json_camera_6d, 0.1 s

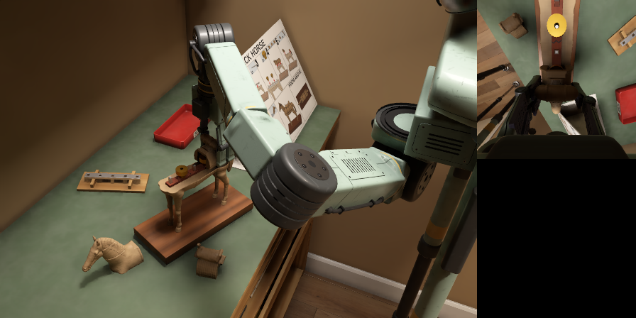R -51 -21 1037, -2 80 60, -69 -44 57, 54. Base. Camera 792, 2 -80 -60
{"arm": {"position": [-0.051, -0.021, 1.037], "rotation": [-0.721, 0.405, -0.562, -0.693, -0.442, 0.569], "gripper": 0.054}, "base": [0.000, 0.000, 0.000]}

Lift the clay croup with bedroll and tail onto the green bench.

{"arm": {"position": [-0.051, -0.038, 1.025], "rotation": [-0.720, 0.406, -0.562, -0.693, -0.446, 0.567], "gripper": 0.046}, "base": [0.000, 0.000, 0.000]}
